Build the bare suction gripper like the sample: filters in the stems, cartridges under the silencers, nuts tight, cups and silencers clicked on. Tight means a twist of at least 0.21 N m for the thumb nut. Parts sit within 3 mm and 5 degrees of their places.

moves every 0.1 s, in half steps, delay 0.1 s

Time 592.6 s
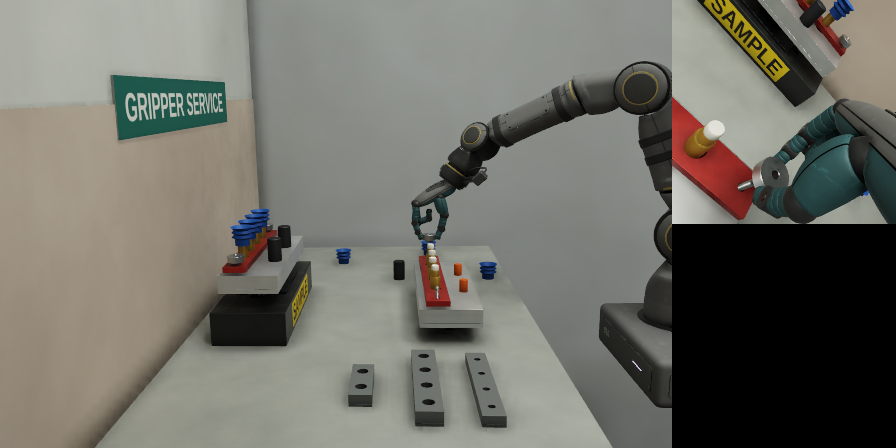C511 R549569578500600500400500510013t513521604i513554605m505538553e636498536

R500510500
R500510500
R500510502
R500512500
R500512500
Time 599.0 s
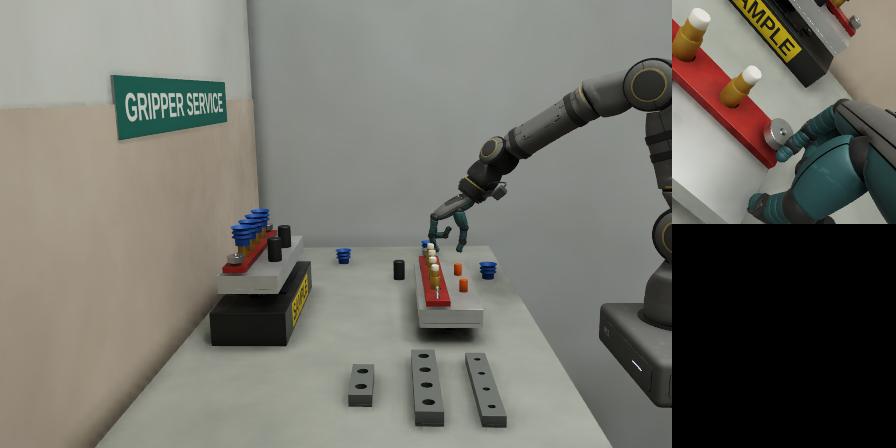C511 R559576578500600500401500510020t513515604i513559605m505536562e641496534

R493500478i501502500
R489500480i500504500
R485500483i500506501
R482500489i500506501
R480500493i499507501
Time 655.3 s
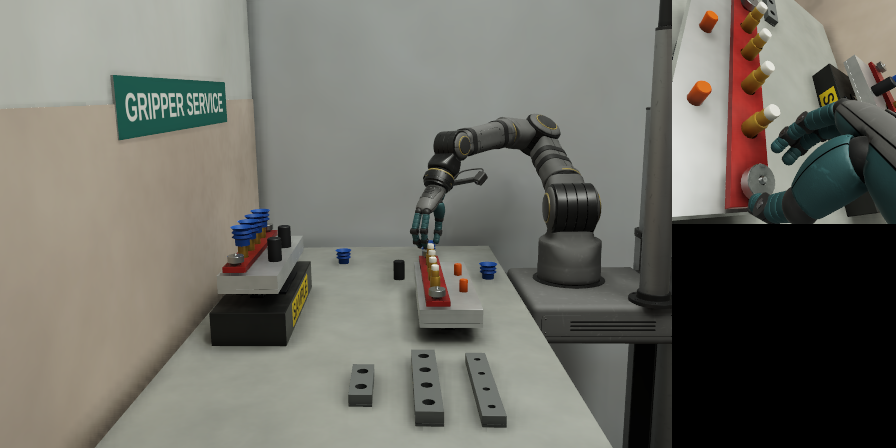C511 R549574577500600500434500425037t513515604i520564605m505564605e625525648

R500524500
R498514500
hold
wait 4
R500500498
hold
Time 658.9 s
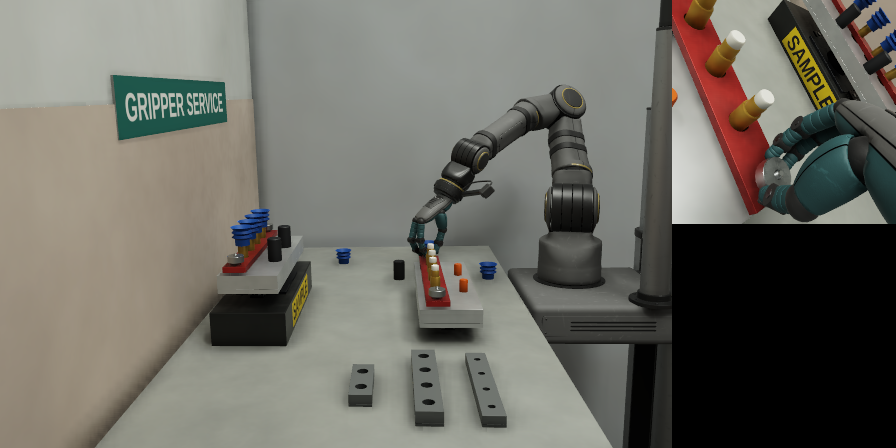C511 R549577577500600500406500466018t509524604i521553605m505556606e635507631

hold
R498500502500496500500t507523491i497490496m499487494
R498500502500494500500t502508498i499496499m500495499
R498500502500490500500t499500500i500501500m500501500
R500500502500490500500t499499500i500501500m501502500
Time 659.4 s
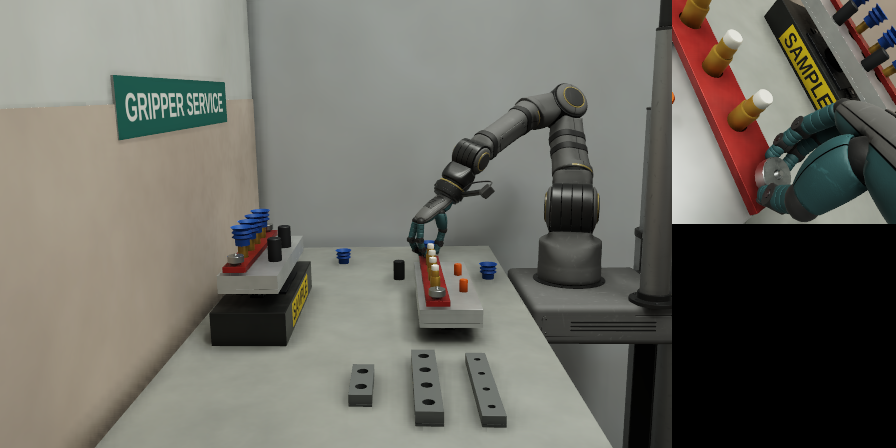C511 R549577577500600500407500464020t510523604i521554605m505556606e634508632

R500500502500492500500t500499500i500502500m500502500
R500500502500490500500t500498500i500502500m500502500
R498500502500472500500t500495500i500506500m500505500e480534543
R498500500500450500500t501493500i500509500m500508499
R498500502500436500500t502495500i499507500m500505499
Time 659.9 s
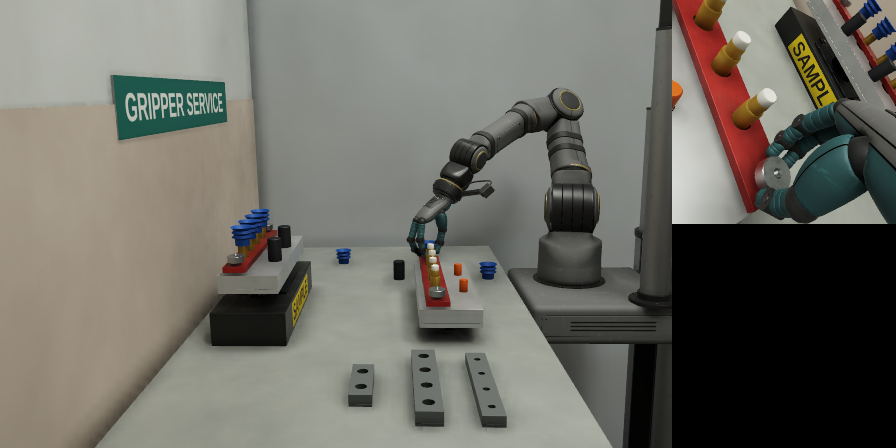C511 R549577577500600500413500451029t510519604i521559605m505561606e631514640

R498500500500436500500t502497500m500501500
R500500500500456500500t502499500i499500500
hold
hold
hold
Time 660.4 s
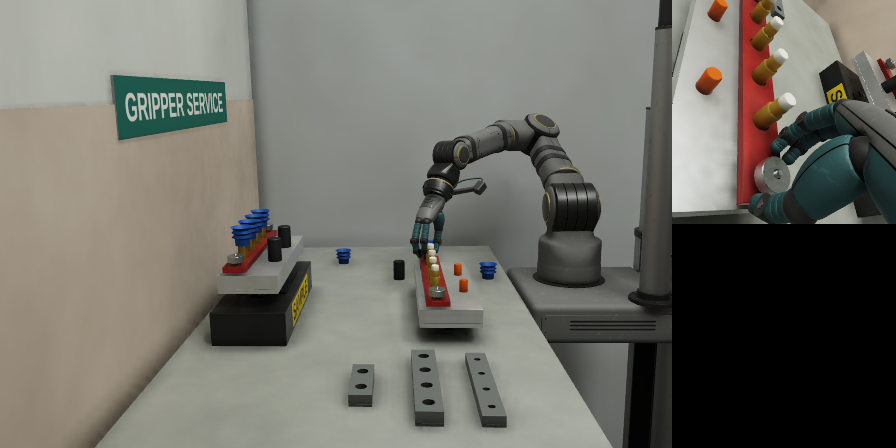C511 R549577577500600500435500424036t512515604i520564605m505564606e625525648

hold
Rt500505500i500495500m500494500
hold
R498500500i500495500m500494500
Rt500504500i500495500m500494500
Rt500504500i500495500m500494500
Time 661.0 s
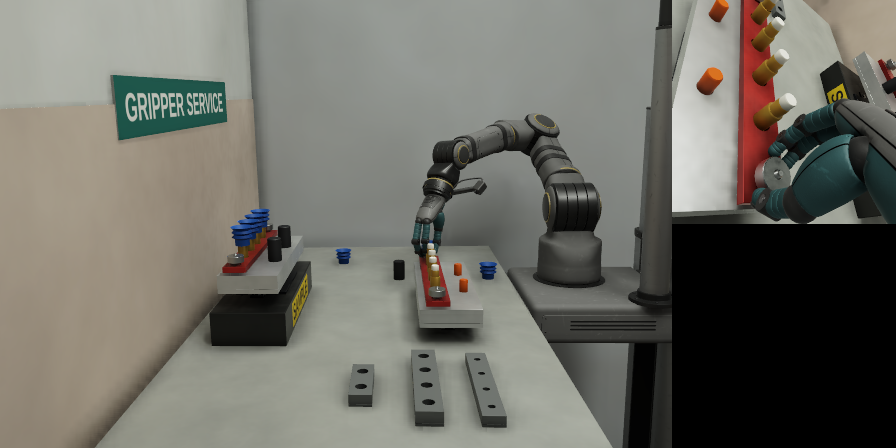C511 R549577577500600500435500424025t513520604i520558605m505557606e625525648

Ri500495500m500494499
Rt500499500i500494500m500499499
Rt500501500i500498500m500498499
Rt501513497i499495498m500492497
Rt502525492i498490496m500487495
hold
Ri498489496m499487494
Rm499487495
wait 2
R500498502500512498500e506494494
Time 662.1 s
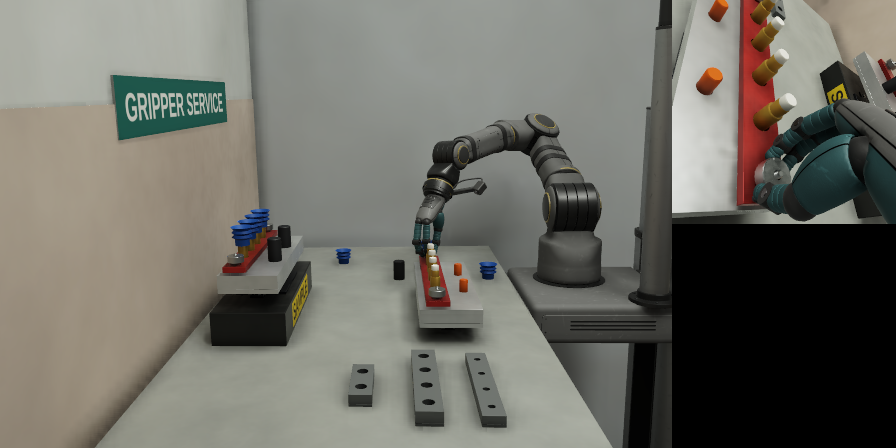C511 R549577577500600500434500424019t513522604i520553605m505554606e625524648

R500498502500522498500
R500500502500530500500
R498500502500532500500t502525491i498488496m499485494
R498500502500534500500t504528489i497487495m499483492
R498500502500534500500t505531487i497486495m499482491
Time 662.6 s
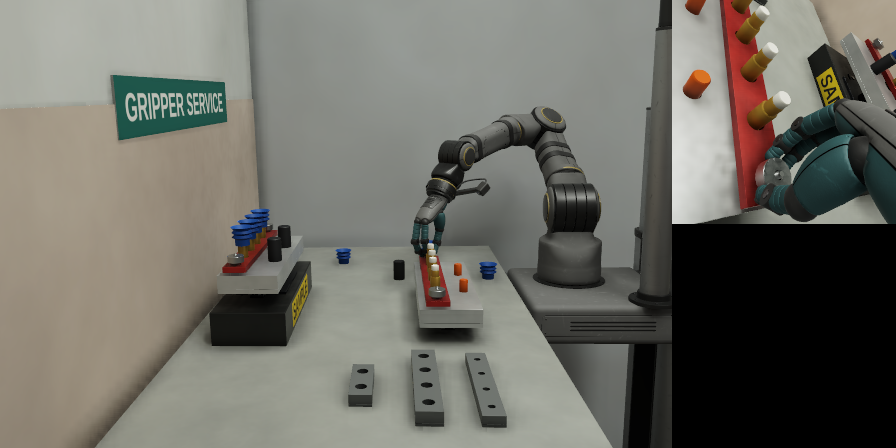C511 R549577577500600500422500438018t511523604i521552605m506555606e629517642

R498498504500534500500t507531487
R498498504500534500500m498481491
R498500504500534500500
R500500504500532500500e515468461
R500500504500522500500t511531486i497488495m494480490
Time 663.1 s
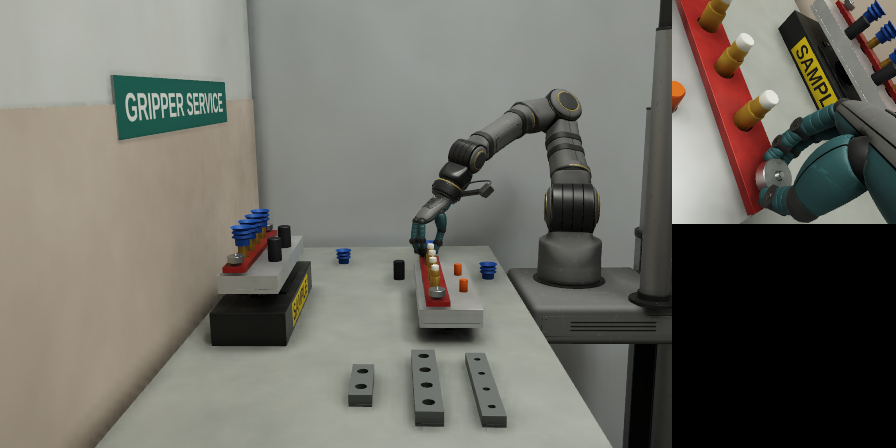C511 R549577577500600500408500460017t508523604i521550605m510555606e634508632

hold
Rt513530487
hold
Rm501481492
R500500502500500500500
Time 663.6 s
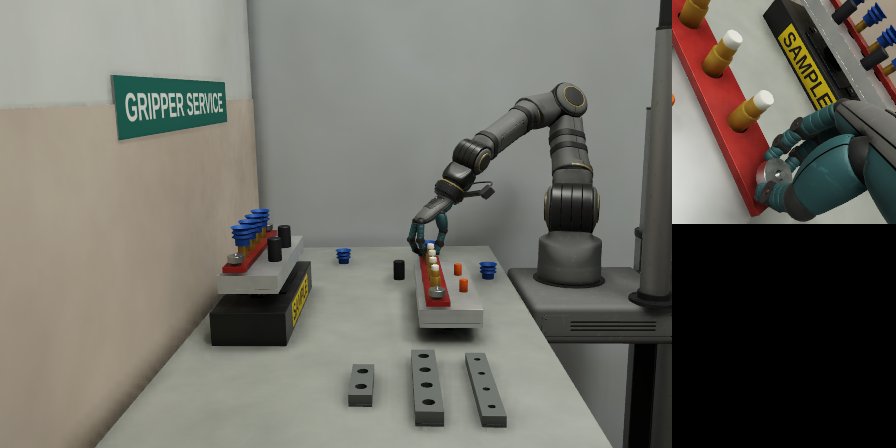C511 R549577577500600500406500466017t514524604i521552605m502554606e634507631

hold
hold
Rt504529487i497486494
Rt503525490i497488495m503484492
R500498504500498500500t501511497i499495499m502494498
R500498504500496498500t500499500i501500500m499500500
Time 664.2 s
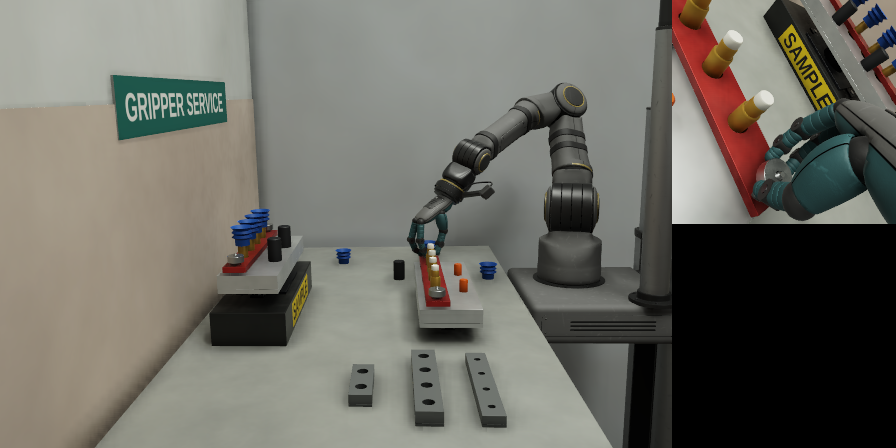C511 R549577577500600500406500466017t515524604i520552605m503554606e634507631

R500498504500492498500t500499500i501501500m498501500
R500500504500492500500t500498500i500501500m498501500
R500500502500492500500t500498500i499502500m499502500
R500500502500492500500t500496500i499504500m499504500
R498500500500476500500t499493500i500509499m502508499
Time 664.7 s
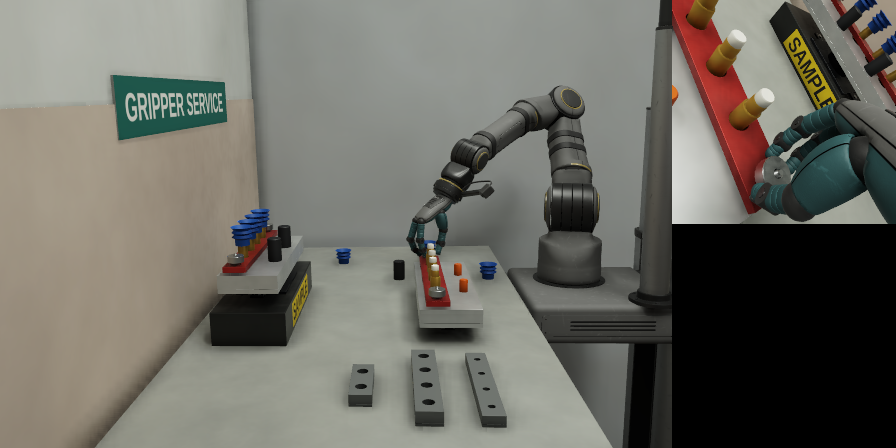C511 R549577577500600500408500461023t515521604i521556606m501557606e634509634

R498498500500454500500t498494500i499509499m503506499
R498500500500438500500t498497500i500506500m504504499e457578574
R498500502500434500500i499501500
R498502502500452500500m502500500
R498500500500474500500i500499500
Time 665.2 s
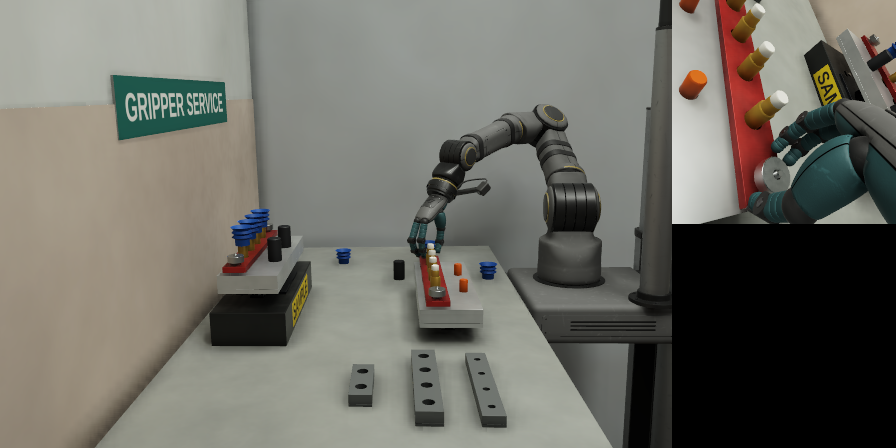C511 R549577577500600500430500429036t513515604i520564605m505564605e626524647

hold
hold
hold
Rt500504500i500496500m500495500
Rt500505500
Ri500496500m500495500
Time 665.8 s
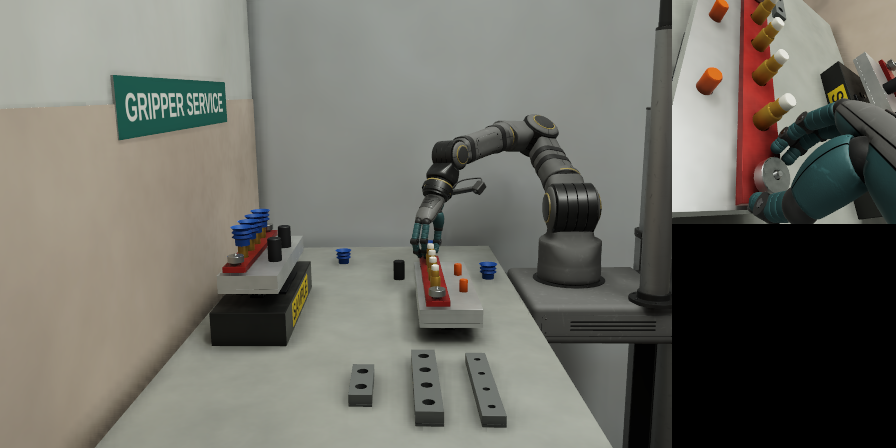C511 R549577577500600500435500424032t513517604i520562605m505561605e625525648

Rt500504500i500496500m500495500
Rt500503500i500496500m500495500
Rt500504500i500496500m500494500
Rt500499500i500496500m500499499
Ri500496500m500500499
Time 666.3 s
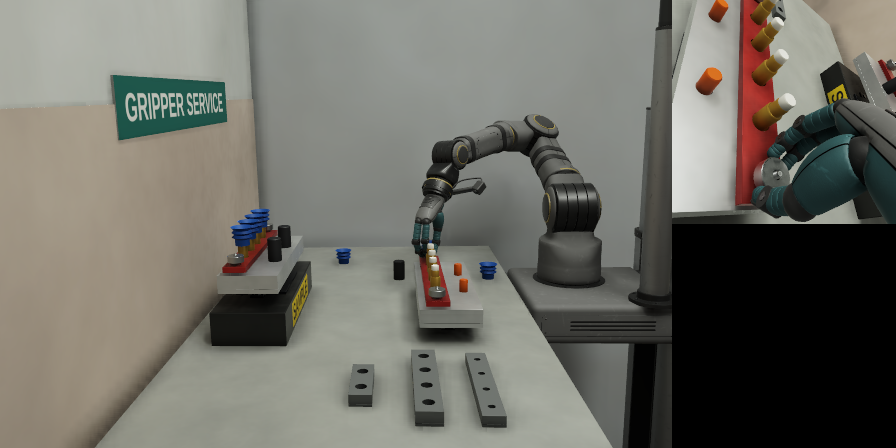C511 R549577577500600500435500424023t513520605i520555605m505556606e625525648

R500500502t500504500i500499500m500496499
Rt501516496i499494498m500490497
Rt502525492i498490496m499486495
Rt502523492i498489496
Rm499486494
Rt502525491i498488496m500485493
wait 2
R500498500500512500500
R500498500500524500500
R500500500500532500500
R500500502500534500500t504527490m499484493
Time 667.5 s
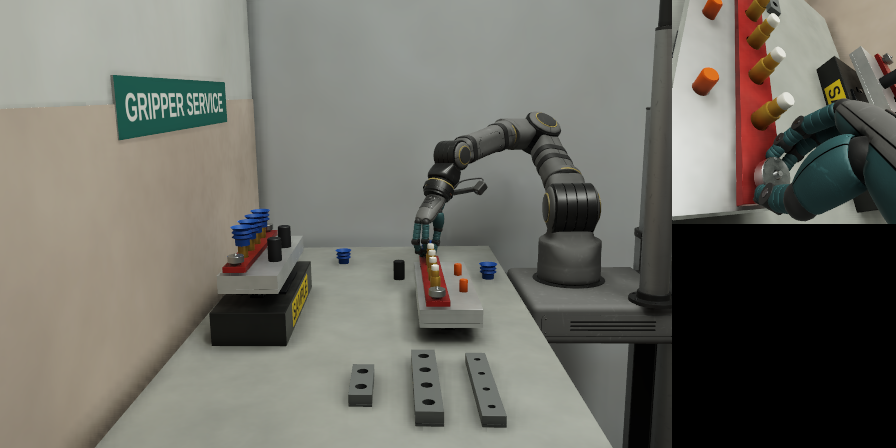C511 R549577577500600500428500430019t511522604i521553605m505555605e627521645

R500498502500532500500t505527489e521462469
R498498502500532500500t507530487i497487495m499482492
R498498502500532500500i497486495
R498500502500534500500t509530487
R500500502500534500500t510530487m498482491
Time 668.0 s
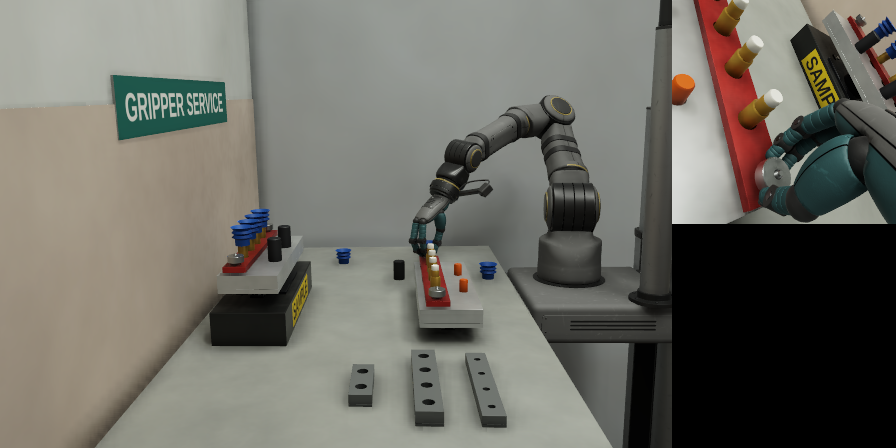C511 R549577577500600500413500451018t508523604i521553605m506555606e632511636

R500500502500532500500
R500500502500522498500
Rt512530487
hold
hold
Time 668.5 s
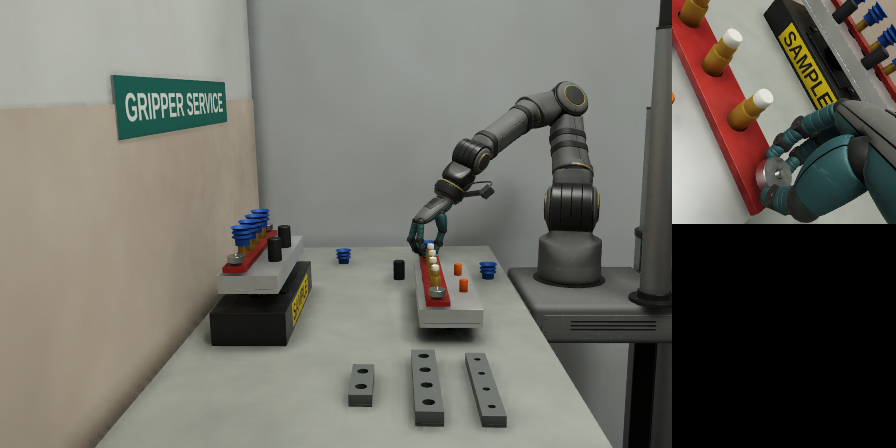C511 R549577577501600500406500467017t508524604i521553605m502554605e635507630

R498498502500498500500t506516496i498492498m501491497
R498498502500494500500t499500500i500499500m500500501
R500498502500490500500t499499500i500501500m500501500e495514518
R500500502500490500500t500499500i500501500m500502500e495516520
R500500502500492500500t500499499i500502499m500502499
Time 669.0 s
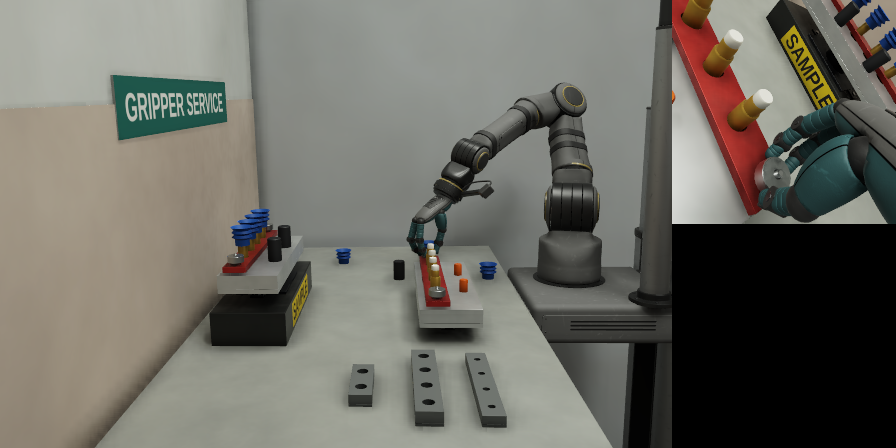C511 R549577577500600500407500462021t508521604i521555605m502556606e634509633

R498500500500490500500t500498499i500502499m500503499
R498500500500472500500t502492500i500508500m500508500
R498500502500452500500t503494500i499508500m502506500
R500498502500436500500t504496501i499505501
R500500500500436500500m502501500e453584568
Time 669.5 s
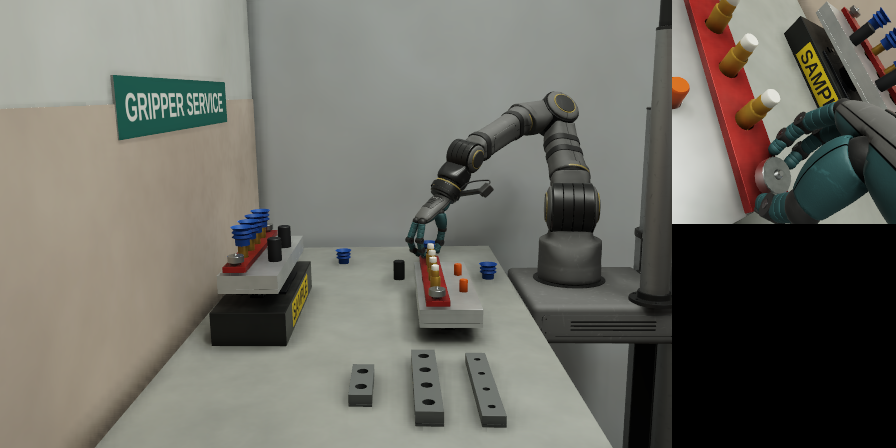C511 R549577577500600500418500443035t510516604i521563605m503563605e629517642

R498500500500456500500
Rt501500500m501500500
R500500500500494500500
R500500500
hold
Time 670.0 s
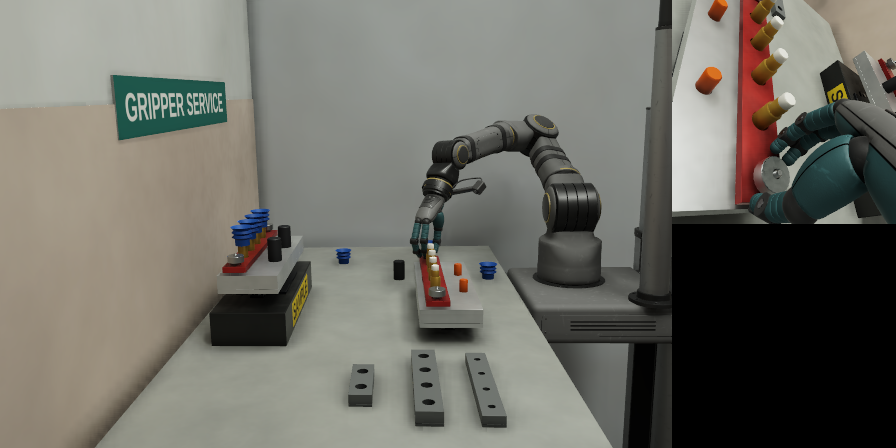C511 R549577577500600500435500424036t512515604i520563606m505563605e625525648

hold
Rt501503500i500496500m500497500
Rt501505500i500494500m500495500
Ri500493500m500495500
Rt500504500i500493500m500495500
Rt500504500i500493500m500495500
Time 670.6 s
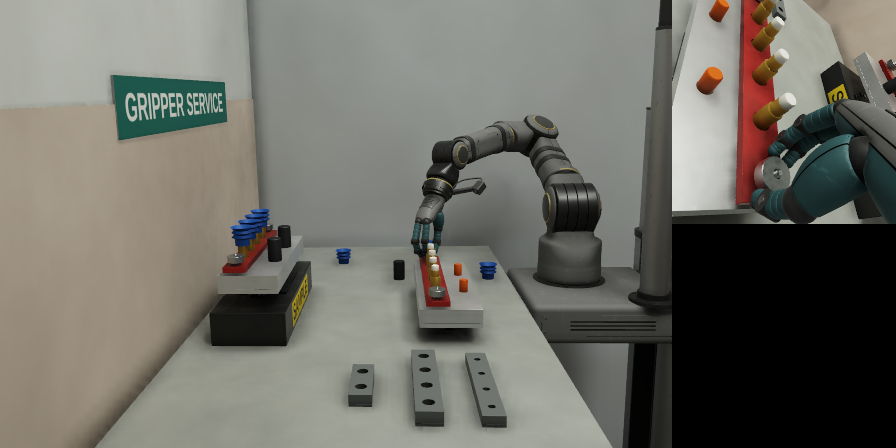C511 R549577577500600500435500424026t513519604i520557606m505559605e625525648

Ri500493499m500495500
Rt500501500i499498499m501500500
Rt501511498i498493498m500495498
Rt502523492i497488495m499490495
Rt503531487i497483493m499485493
hold
Ri498482493m500485493
hold
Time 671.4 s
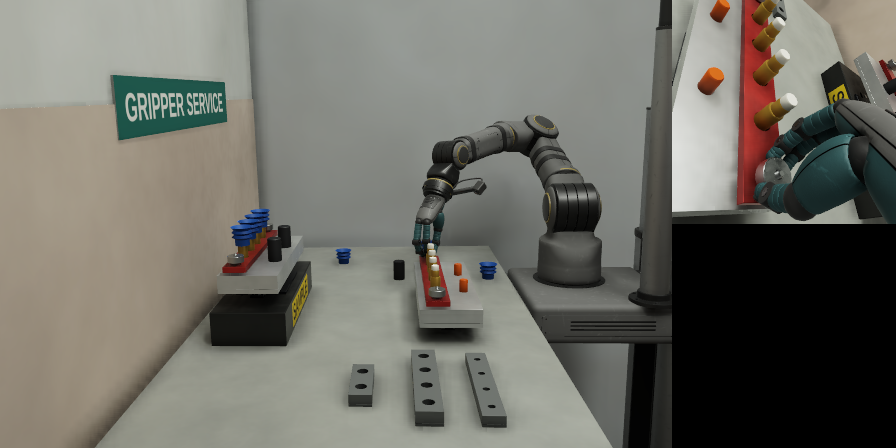C511 R549577577500600500435500424018t513523604i520553605m506555605e625525648

hold
Ri495484494
hold
R500498500500502500500
R498498500500512500500
R498498502500524500500
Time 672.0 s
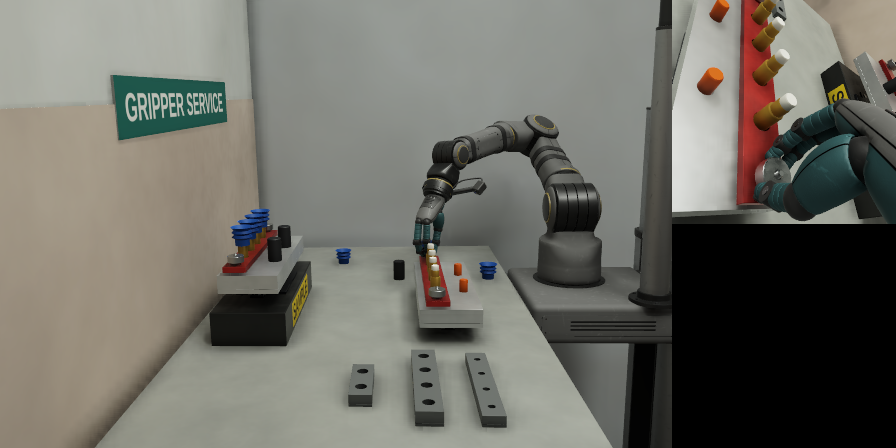C511 R549577577500600500434500425018t513523604i520552605m506555605e625524647

R498498502500530500500
R498498502500532500500
R498498502500534500500
R498498504500534500500t507530487m498484493
R496498504500534500500
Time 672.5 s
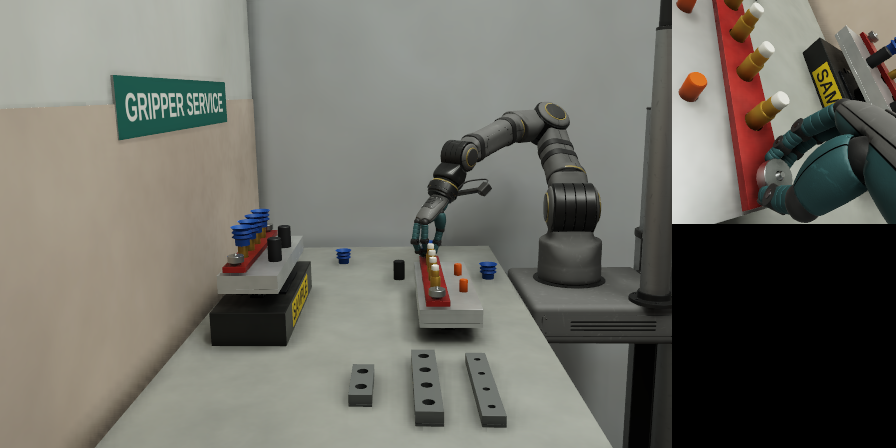C511 R549577577500600500418500442018t508523604i520551605m507556605e631515640

R496500504500532500500e517464463
R496500506500526500500t511530487m498482492
R496498506500520500500
R498498506500514500500
R498500506500514500500
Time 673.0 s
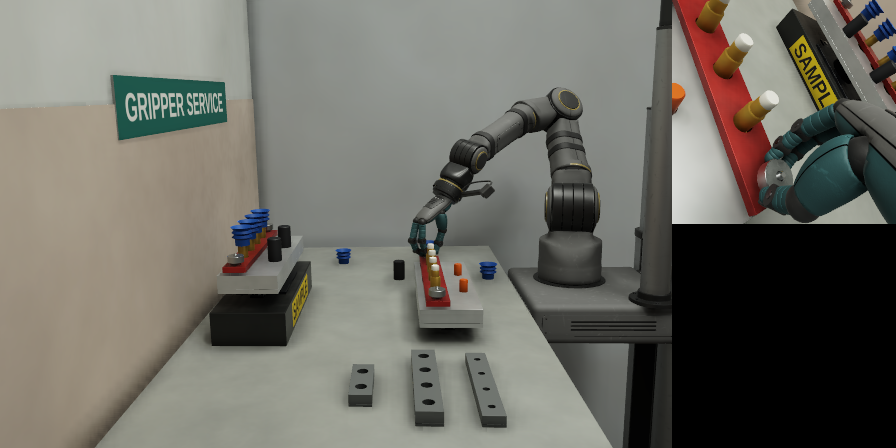C511 R549577577500600499409500459018t509523604i520551605m506556605e634509633

R498500506500512500500
R498500506502512500500
Rt511530486
hold
hold
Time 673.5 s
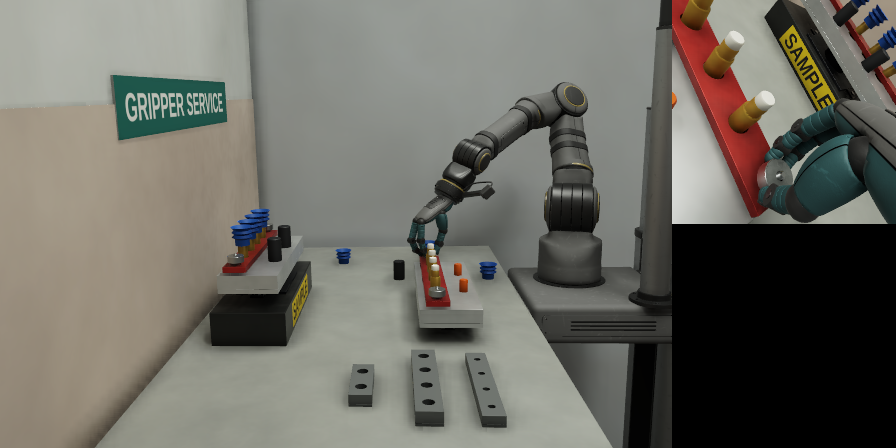C511 R549577576500600500406500466017t509523604i520551605m506556605e635507631

R498500502500500500500
hold
Rt511530486
hold
R498500502500500500500
hold
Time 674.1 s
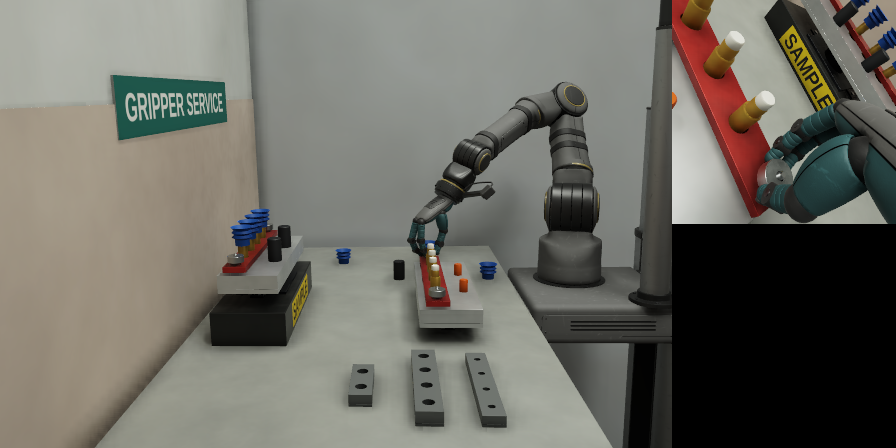C511 R549577576500600500406499465018t511523604i520551605m505556605e634507631

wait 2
Rt510529488i498486495m499484493
R498498504500500498500t505515496i499493498m499492497
R498498506500498498500t499500500i499500500m500499500
R498498504500494498500t499499500i499501500m500501500
R500500504500492500500t500499500i499502500m500502500
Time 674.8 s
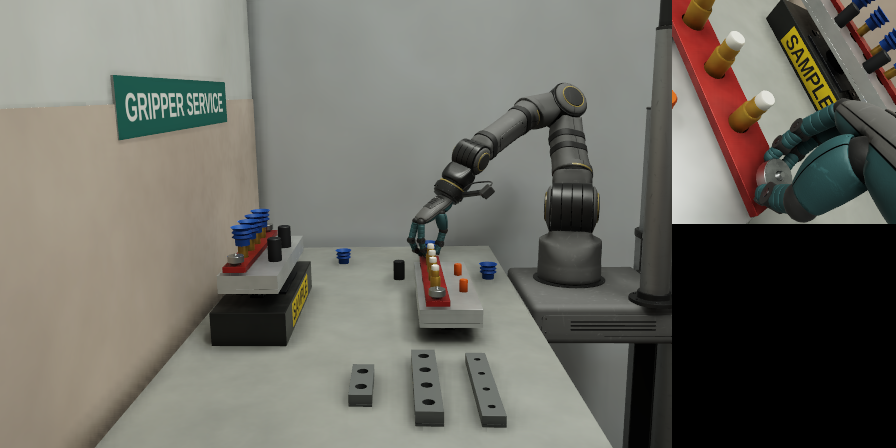C511 R549577577500600500407500464020t511522604i520552606m505557605e634508632

R500500504500492500500t501499500i500502500m500502500
R500500504500490500500t500497499i500503499m500503499
R498500502500472500500t501493500i500510499m500508500
R498500502500452500500t501494500i499511499m500506500
R498500502500438500500i500508500m500503501e457580576
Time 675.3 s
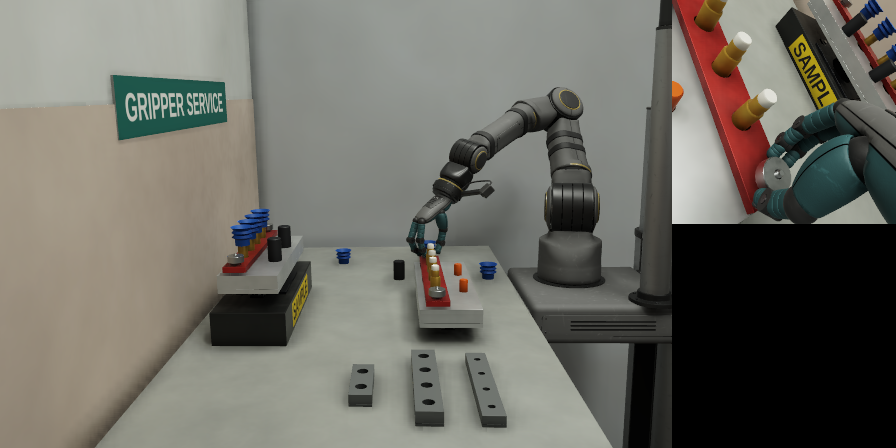C511 R549577577500600500413500451032t512517604i520560605m505563605e631513639

R498500502500436500500t500499500i500502500m500499500
R498500500500456500500m500499500
hold
Ri500499500
hold
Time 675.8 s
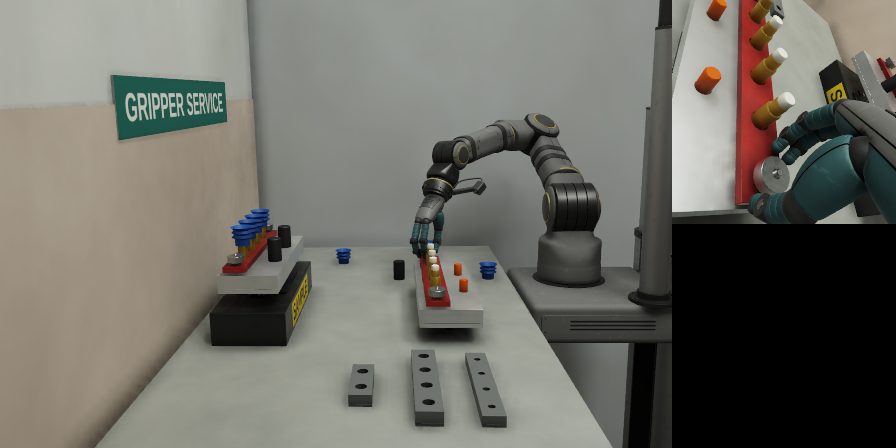C511 R549577577500600500435500424037t512515604i520564605m505564605e625525648

hold
Rt500505500i500496500m500495500
hold
Ri500496500m500495500
Rt500503500i500496500m500495500
Rt500503500i500496500m500495500
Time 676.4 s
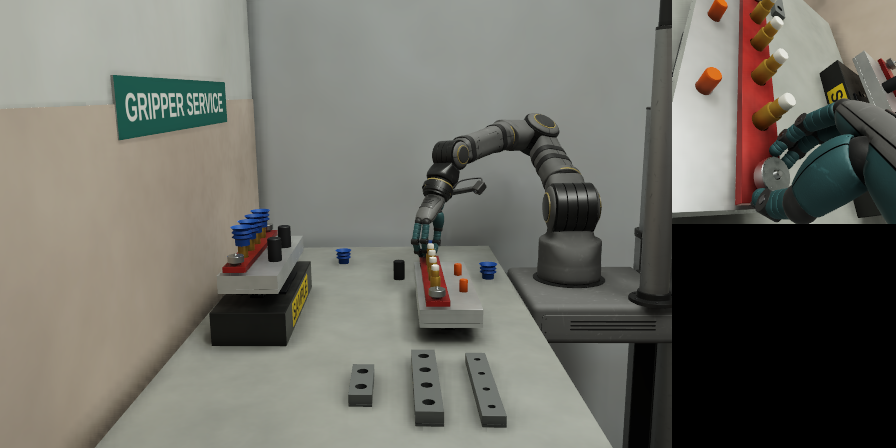C511 R549577577500600500434500425027t512519604i520559605m505558605e625524648

Rt500503500i500496500m500495500
Rt500498500i500496500m500499499
Rt500498500i500496500m500500499
Ri500496500
Rt501507499i500498499m500496499
Rt502519495i499493497m500490497
Rt503528490i498488495m499486494
hold
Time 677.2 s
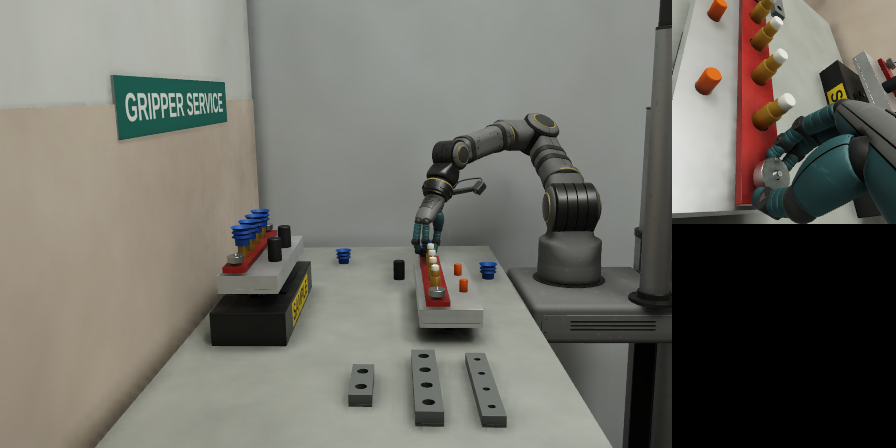C511 R549577577500600500434500425020t513522604i520553605m505554605e625524647

Rt502526490i498487496m499486494
hold
Rt500520494i498490497m501489496
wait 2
R500500502500510500500t501525491i498488496m499487494
R500500502500522500500t501528489i498486495m499485493
R500500500500530500500t501529488
R500500500500532500500m499484493
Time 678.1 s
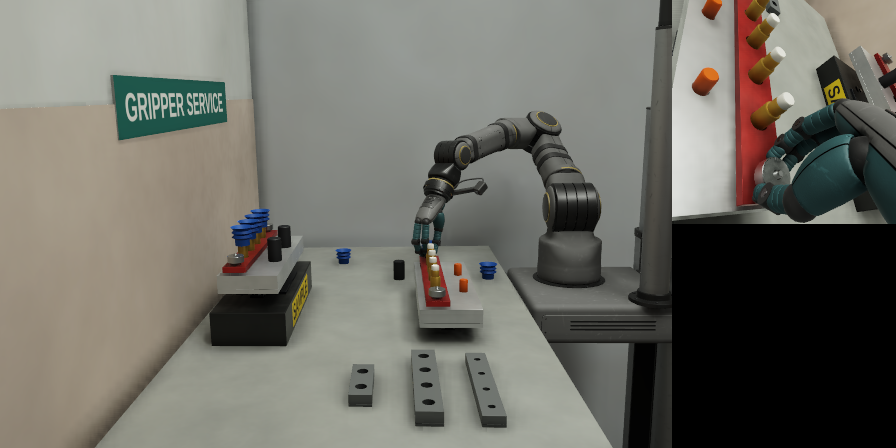C511 R549577577500600500428500430019t513522604i520553605m506554605e628520645

R498500502500532498500
R498500502500534500500t504526490i498489496m499485493
R498498504500534500500t505528488i498487495m499483492e521464463
R498500504500534500500t506529488i498488495
R498500504500534500500t507528489
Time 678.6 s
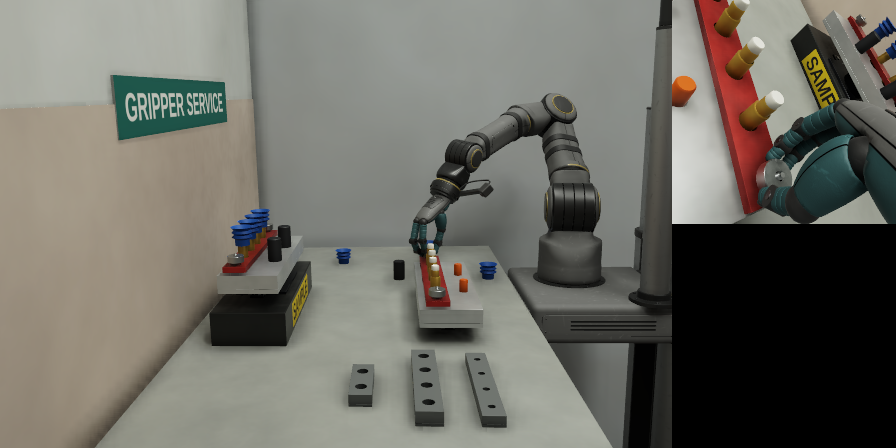C511 R549577577500600500413500451018t508523604i520551604m504555605e632511636

R498500506500532500500t509528489i498489496
R498500506500522500500
hold
hold
hold
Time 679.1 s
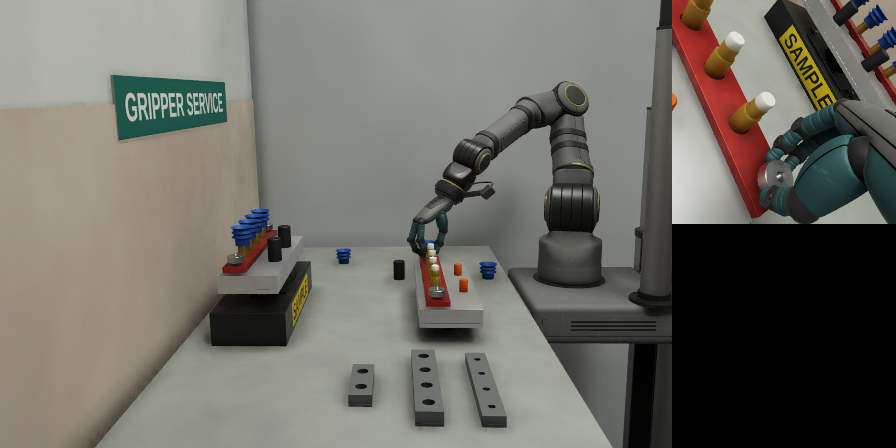C511 R549577576500600500406500466017t508523604i520551604m503555605e635506630

R498500502500500500500
Rt510528488m501482491
hold
hold
R498500502500500500500
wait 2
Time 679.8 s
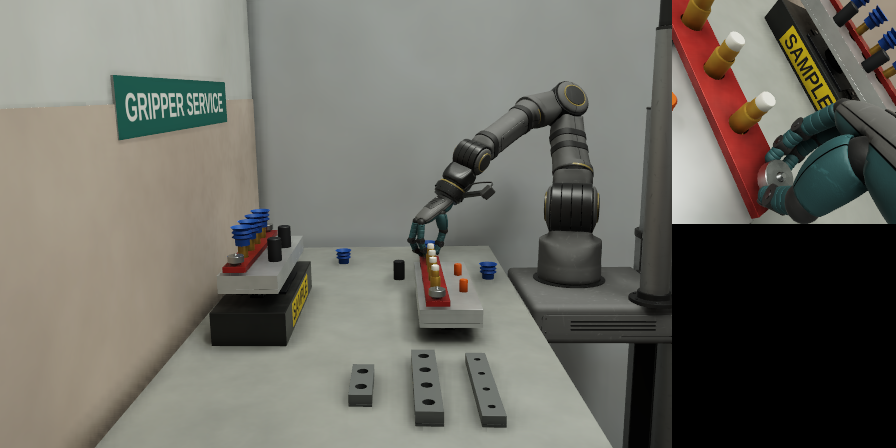C511 R549577576499600500406499465017t510523604i520550604m505555605e635507630

hold
R498498504500496498500t507521493i498493497m500487494
R498498506500490498500t502506499i499498500m500496499
R498498506t500499500i500501500m500501500
Rt499499500i500501500
Rt499498500i500501500m500502500
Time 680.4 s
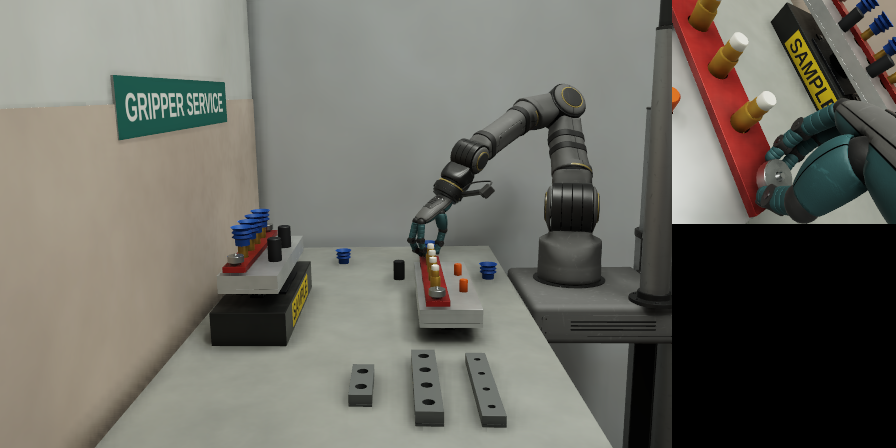C511 R549577577500600500408500461021t510521604i520553605m505557606e634508633

Rt500498500i500501500m500502500
Rt500494500i500506500m500506500
Rt501494500i500511500m500507500
R500500502t502495501i499511500m500505500
Rt502498500i500506500
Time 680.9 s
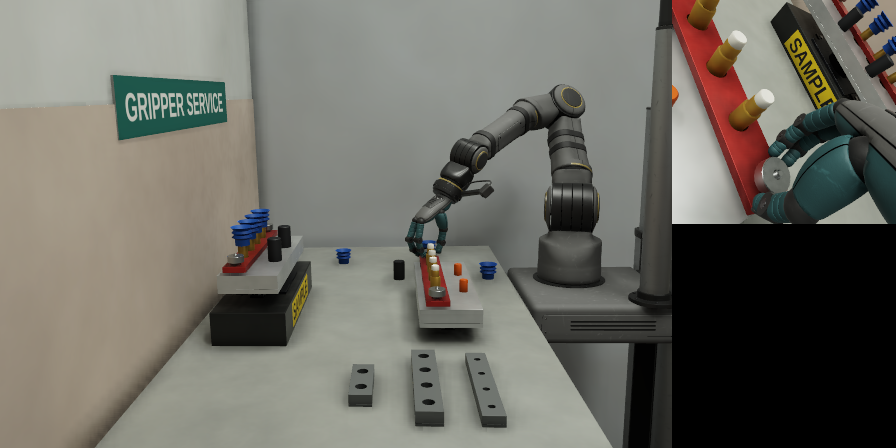C511 R549577577500600500408500461036t511515604i520563605m505564606e634508632

R500498502t502499500i500502500
R498484500t501494500i500505500m500506500
R498468504500504500500t501490500i500509500m500510499
R501452518500518500500t500491500
R505444538500532500500
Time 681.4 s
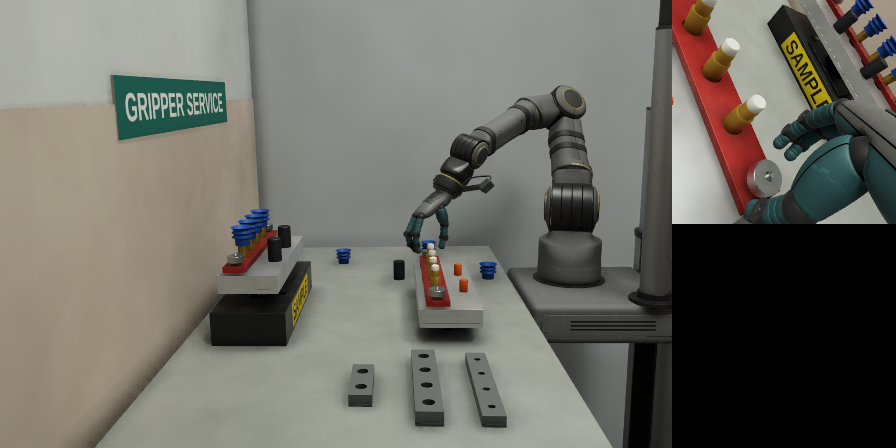C511 R549572578500600500407500464053t513507605i520572605m505573605e636509633

R509452570500540500500e558516502
R514468597500544500500e566524504
R516488617500544500500e570528503
R517502625500544498500e566522490
R517514627500544498500e561516484
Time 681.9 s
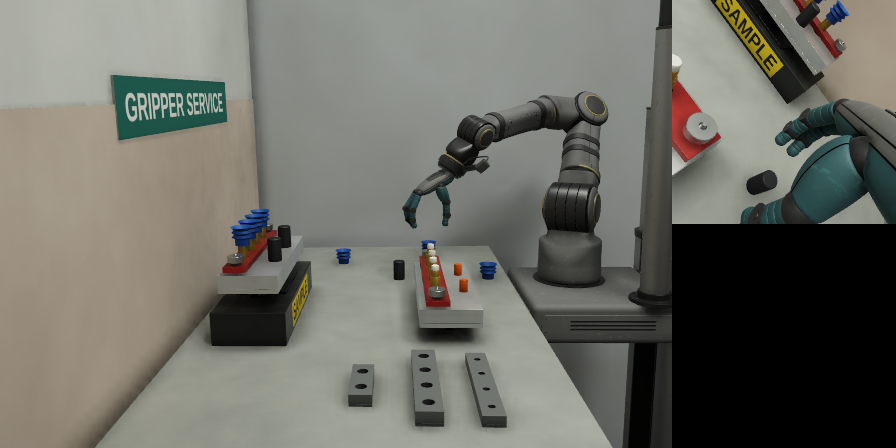C511 R552566599500600499400500497057t512505604i520574605m505574605e651514633

R517520625502546498500e551510478
R517526625502546500500
R518530623502546500500
R518534623502544500500e517486469
R518536621502544498500e503480472
